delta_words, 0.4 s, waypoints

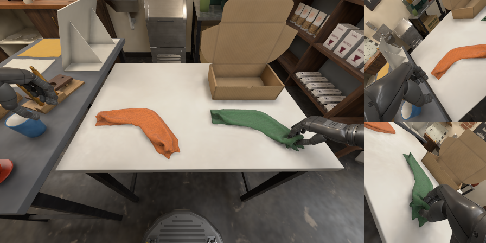R 405 431 263, -9 98 16, -52 -18 83, 4, tips 15 34 125, 21 56 126, 4 51 127, -13 49 122, -28 49 109. L -361 258 252, 0 100 0, -21 0 -98, 39, tips 15 -20 124, 21 -74 125, 4 -73 126, -13 -74 122, -27 -76 109. Base. Head 0 43. Camera 422, 0 78 62, 100 0 0

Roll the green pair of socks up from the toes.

R left 7 up 21 away 11 tipnear 13 tipright 8 close 4t500503499i500491499m500496498r500499500l500501500 L right 0t500500500i500500500m500500499r500499500l500500500 B500500500
